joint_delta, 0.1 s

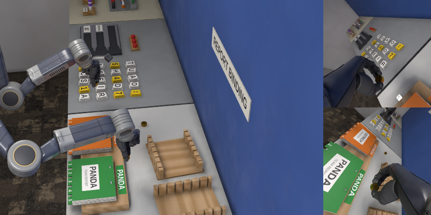R joints 35 58 -68 60 81 -74 -72, 568 -159 1017, 7 -7 -100, 10 99 -6, 15, tips 13 31 124, 24 61 125, 7 62 125, -10 43 56, -22 42 51. L joints -38 27 44 94 -53 -95 56, 474 289 1040, -1 0 -100, -24 -97 0, 16, tips 15 -32 124, 24 -62 125, 8 -63 125, -10 -43 56, -22 -42 51. Torso joints 766. Base. Camera 520 -1451 2135, 11 81 -58, 99 -14 0

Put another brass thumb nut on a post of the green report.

R491496494448534429336485t505532486i496480491m498485493r500500500l501499500 L454540482403449457659485t505467485i497518493m498517491r500500500l500500500
